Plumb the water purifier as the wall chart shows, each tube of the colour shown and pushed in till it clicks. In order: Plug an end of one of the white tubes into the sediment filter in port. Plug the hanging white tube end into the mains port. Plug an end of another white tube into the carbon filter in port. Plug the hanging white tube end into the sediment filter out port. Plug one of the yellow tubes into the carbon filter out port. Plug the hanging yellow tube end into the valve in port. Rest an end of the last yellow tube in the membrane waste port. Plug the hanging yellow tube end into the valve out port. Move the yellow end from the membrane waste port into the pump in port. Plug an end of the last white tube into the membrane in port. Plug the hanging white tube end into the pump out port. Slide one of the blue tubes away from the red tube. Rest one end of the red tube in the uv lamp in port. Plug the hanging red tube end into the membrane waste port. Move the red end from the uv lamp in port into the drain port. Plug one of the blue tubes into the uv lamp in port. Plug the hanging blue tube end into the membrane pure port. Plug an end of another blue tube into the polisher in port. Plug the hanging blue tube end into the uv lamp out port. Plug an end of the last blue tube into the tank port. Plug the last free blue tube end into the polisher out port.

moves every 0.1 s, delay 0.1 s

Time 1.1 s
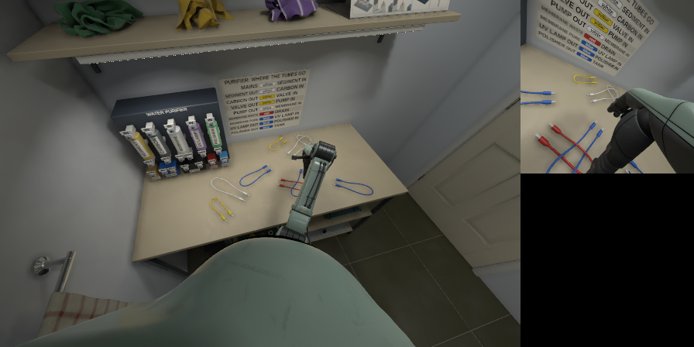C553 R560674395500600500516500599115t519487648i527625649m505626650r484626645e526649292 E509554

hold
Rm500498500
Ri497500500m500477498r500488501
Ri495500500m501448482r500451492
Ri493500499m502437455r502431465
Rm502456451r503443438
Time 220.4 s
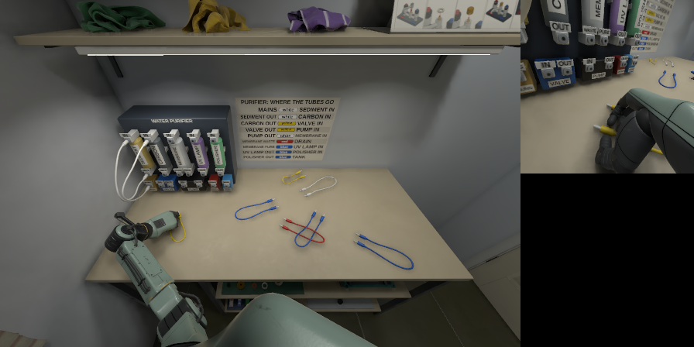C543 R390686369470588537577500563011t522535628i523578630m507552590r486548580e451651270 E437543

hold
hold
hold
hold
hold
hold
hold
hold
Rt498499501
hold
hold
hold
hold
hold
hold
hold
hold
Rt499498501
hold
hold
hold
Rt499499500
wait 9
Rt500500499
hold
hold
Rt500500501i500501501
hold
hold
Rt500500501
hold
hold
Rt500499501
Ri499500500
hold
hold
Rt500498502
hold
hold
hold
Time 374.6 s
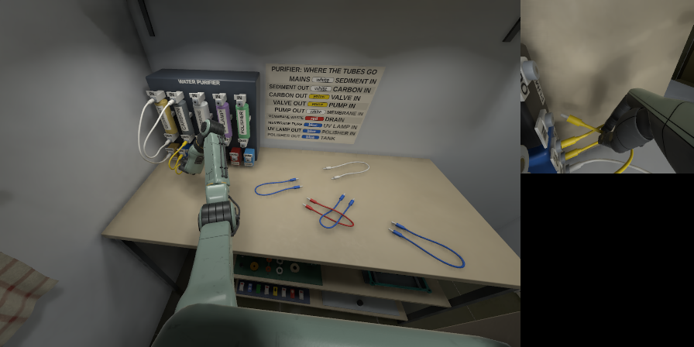C543 R415630413421540547498575434000t520546650i522564651m508554576r486552568e473608323 E416543

R502501498504498500500
R504502497508495501500
R507503496511493501500
R508503495513492501500
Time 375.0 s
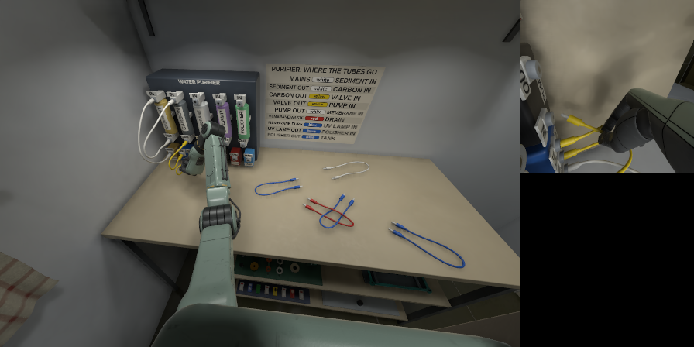C543 R416631412419536547500579438000t520546650i522564651m508554576r486552568e474611321 E416543

R508504494514491501500
R508504495515491502500
R509503495515492502500
R508503494514492501500
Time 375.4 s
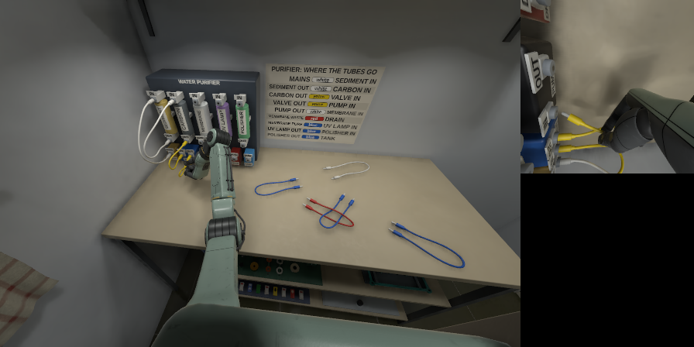C543 R419632410413525542506590457000t520546650i522564651m508554576r486552568e477620316 E416543

R508504495514491501500
R508504495514491501500
R508503495514491501500
R508503495514492501500
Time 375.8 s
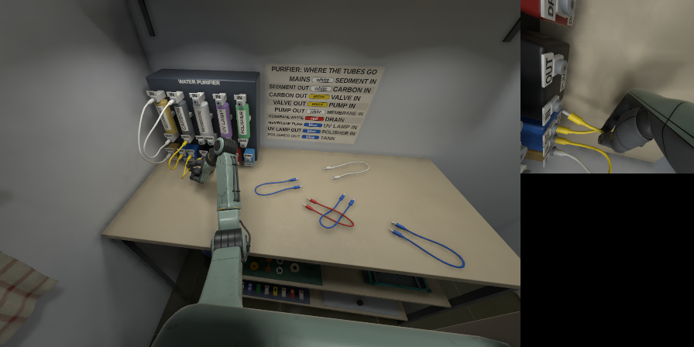C543 R423633407408516535509597479000t520546650i522564651m508554576r486552568e480627311 E416543

R507503496512493501500
R505502497509494501500
R503501499505497501500
hold
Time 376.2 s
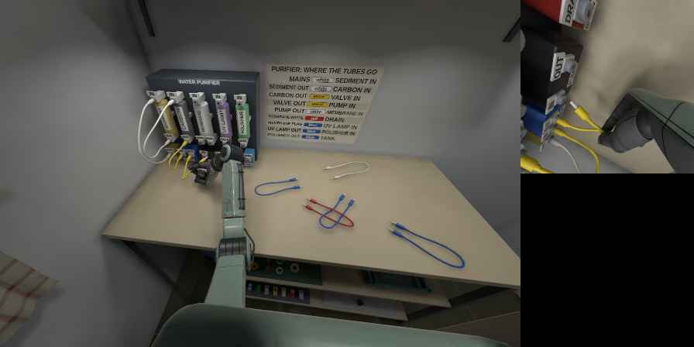C543 R426634405404509526509600498000t520546650i522564651m508554576r486552568e483632308 E416543

hold
hold
hold
hold
R498503501499496500500
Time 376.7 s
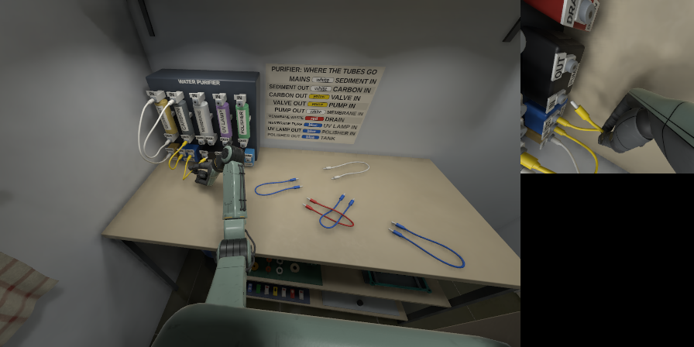C543 R426634405404508526508600499000t520546650i522564651m508554576r486552568e484632307 E416543

R496506503499492500500
R496508504499491500500
R497507504500492500500
R499504502500495500500
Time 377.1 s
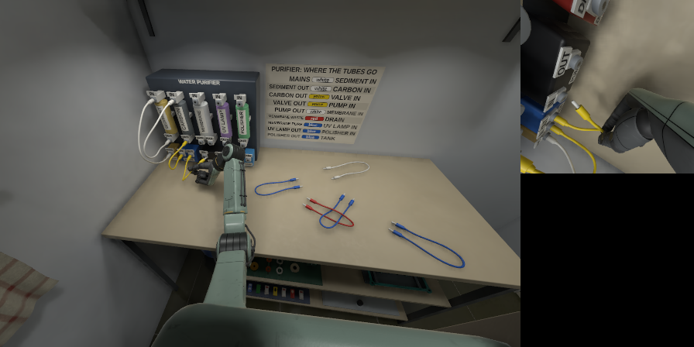C543 R424636406402508517508600499000t520546650i522564651m508554576r486552568e484628311 E416543

R500501500
hold
hold
hold
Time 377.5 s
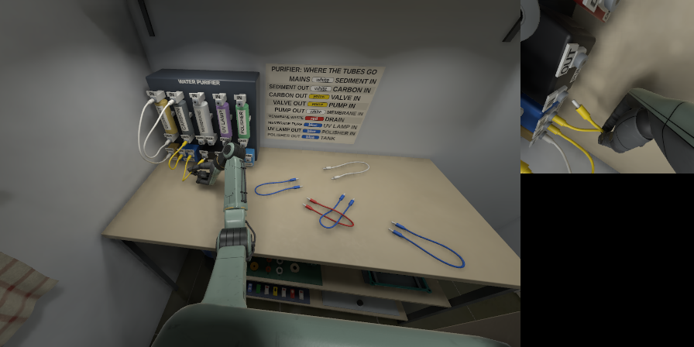C543 R424637406401508512508600499000t520546650i522564651m508554576r486552568e484626313 E416543

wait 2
R498500501499499496500
R496500503498497492500
R494499505498496488500
R494500505497495486500
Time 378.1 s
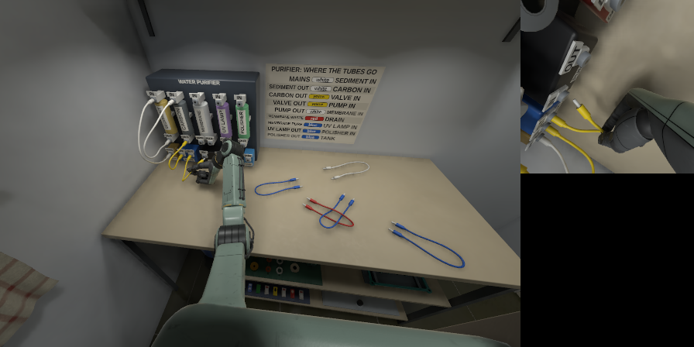C543 R423637407402514510514599498000t520546650i522564651m508554576r486552568e482623315 E416543

R494499504498496487500
R495499503498497490500
R497500501499498494500
hold
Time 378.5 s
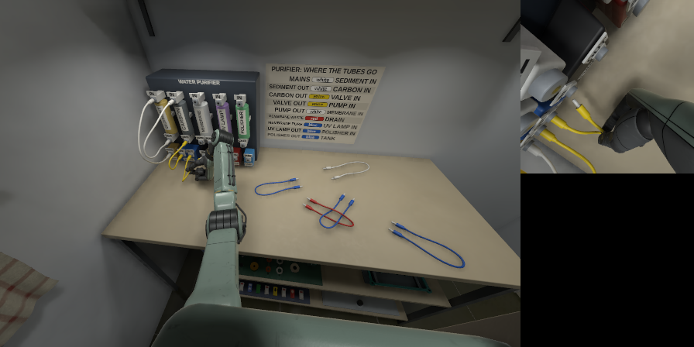C543 R421638409406533503533594496000t520546650i522564651m508554576r486552568e477611322 E416543

hold
hold
hold
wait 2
R504501500
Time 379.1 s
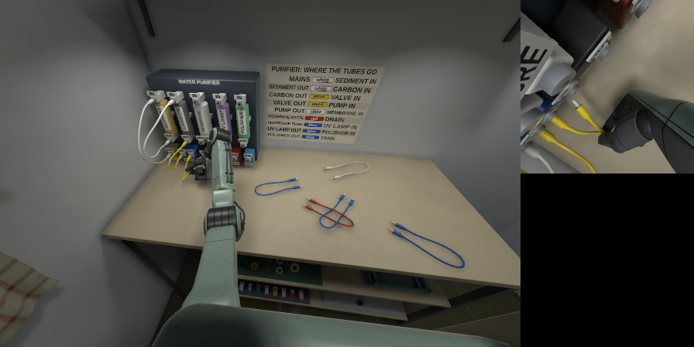C543 R421638409406534503533594496000t520546650i522564651m508554576r486552568e476611321 E416543

R507502500
R507502502
R505502503
R504501504
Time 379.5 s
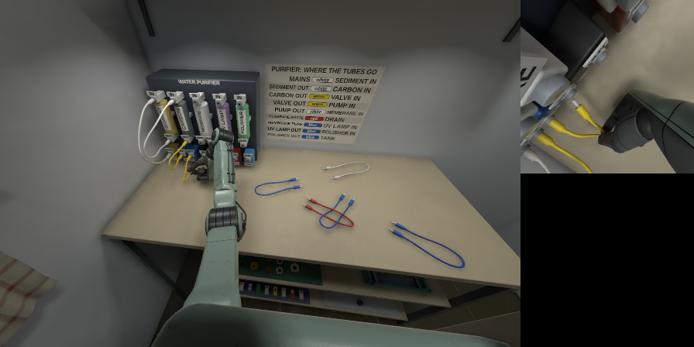C543 R423639409406534503533594496000t520546650i522564651m508554576r486552568e477612321 E416543

R503500504
R501499503
hold
R500500500
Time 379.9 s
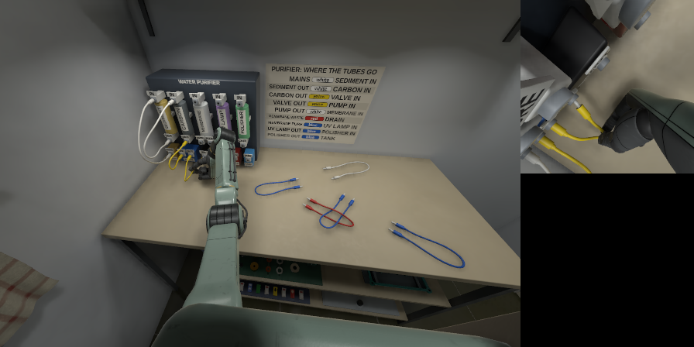C543 R424639410406533503533594496000t520546650i522564651m508554576r486552568e478610323 E416543

hold
hold
hold
hold
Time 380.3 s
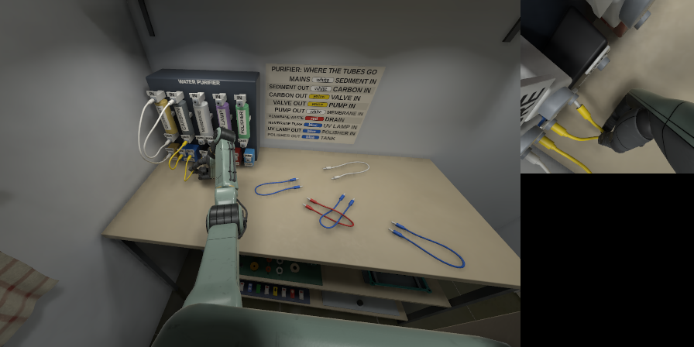C543 R424639410406534503533594496000t520546650i522564651m508554576r486552568e478610322 E416543

hold
hold
hold
hold
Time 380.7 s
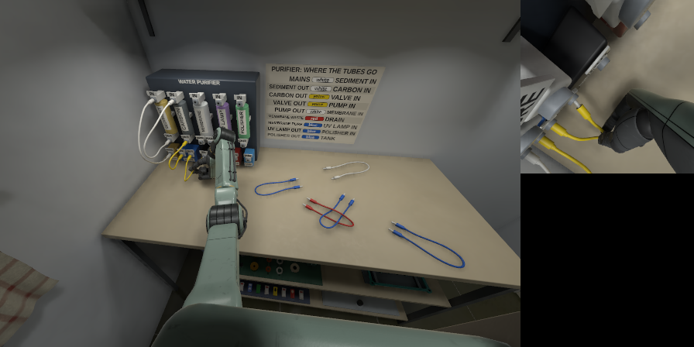C543 R424639410406534503533594496000t520546650i522564651m508554576r486552568e478610323 E416543

hold
hold
hold
hold
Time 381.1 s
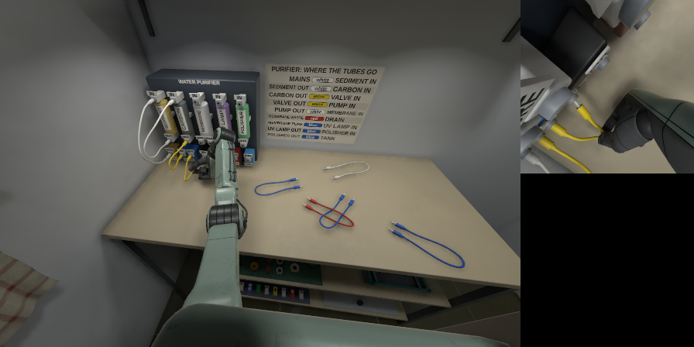C543 R424639410406534503533594496000t520546650i522564651m508554576r486552568e478610323 E416543

R502499500500501500500
R505498499
R506497499501501500500
R507497500501502500500
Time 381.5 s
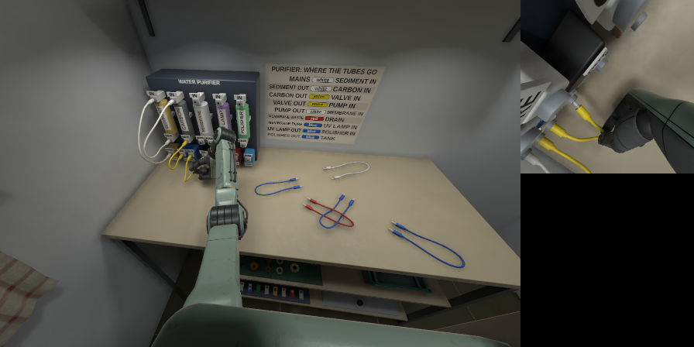C543 R425639410406534504533594496000t520546650i522564651m508554576r486552568e479611322 E416543

R507497500501502500500
R507497500501502500500
R506497500
R505498500500501500500
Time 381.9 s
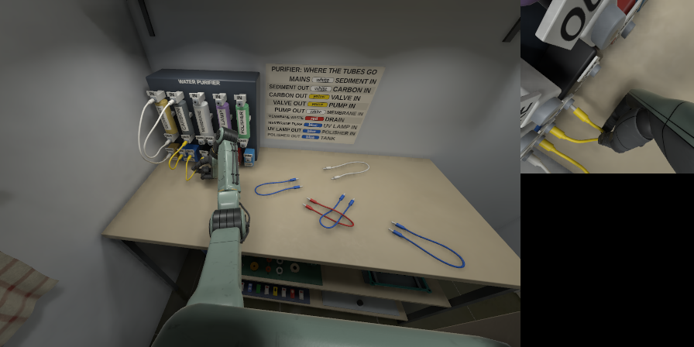C543 R428638410406534507533594496000t520546650i522564651m508554576r486552568e480614321 E416543

R504498501
hold
hold
hold
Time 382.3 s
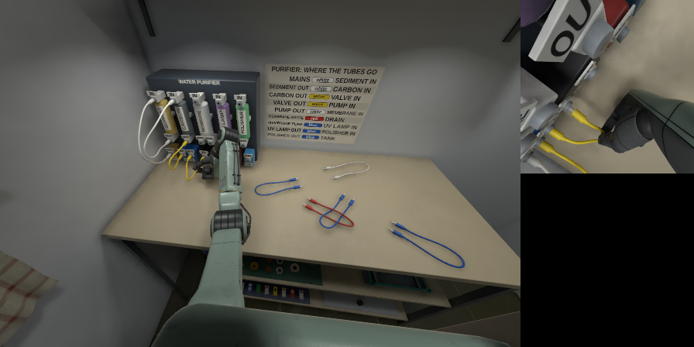C543 R429637410406534508533594496000t520546650i522564651m508554576r486552568e481614321 E416543

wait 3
R500499502
R500498503
R501498503
R503499503
R504501504
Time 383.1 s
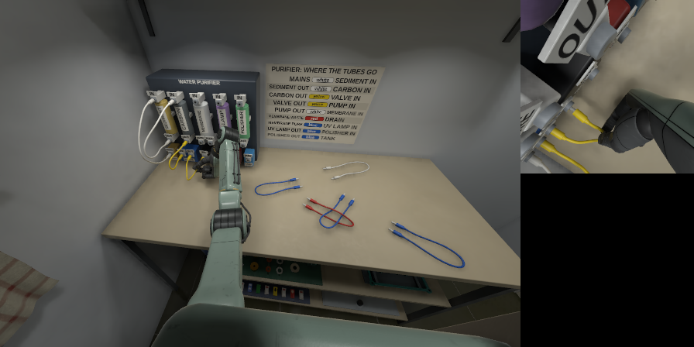C543 R429637411406534508533594496000t520546650i522564651m508554576r486552568e481613321 E416543

R502502504
R500502504
R498501504
R499498504
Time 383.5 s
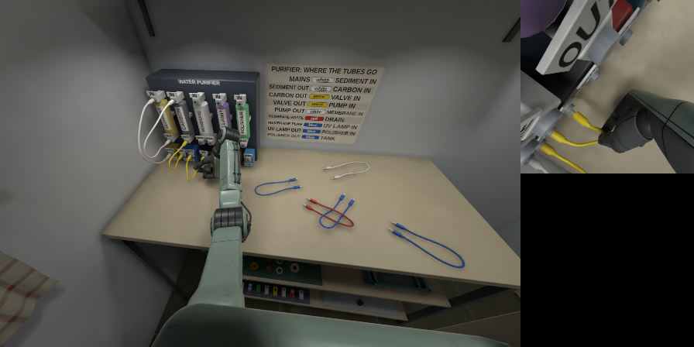C543 R429638412406534508533594496000t520546649i522564651m508554576r486552568e481612322 E416543

R501497503
hold
R501499502t502530488
hold
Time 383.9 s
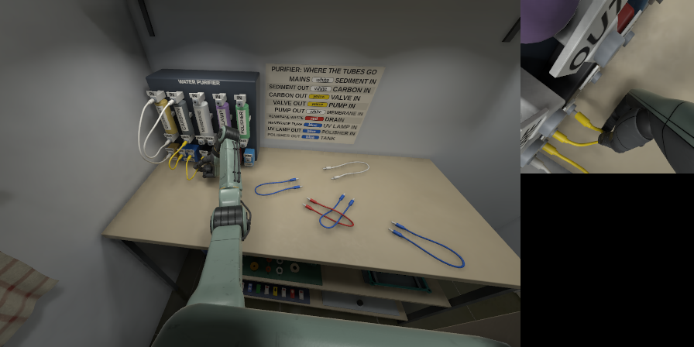C543 R429637412406534508533594496000t520547650i522564651m508554576r486552568e481611322 E416543

hold
hold
hold
hold
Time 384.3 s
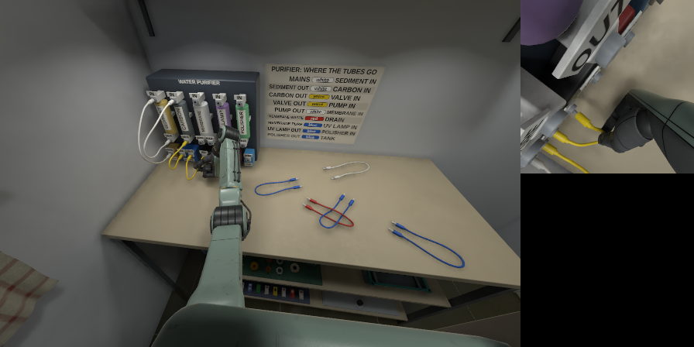C543 R429637412406534508533594496000t520547650i522564651m508554576r486552568e481611322 E416543

hold
hold
hold
hold
